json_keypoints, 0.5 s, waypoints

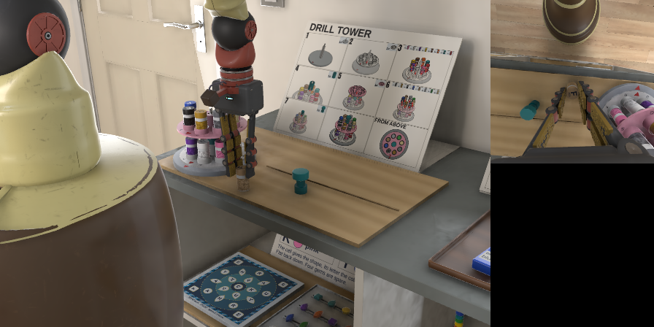R 473 66 62, 0 -1 -100, -15 99 -1, 26. Base. Camera -297 -745 550, 64 66 -40, 71 -71 -5
{"arm": {"points": [473.1, 66.6, 181.8, 476.3, 43.5, 61.9, 469.5, 88.5, 61.7]}, "base": [0.0, 0.0, 0.000]}

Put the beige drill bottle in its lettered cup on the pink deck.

{"arm": {"points": [473.3, 66.3, 197.7, 476.1, 47.6, 77.8, 470.5, 83.9, 77.7]}}
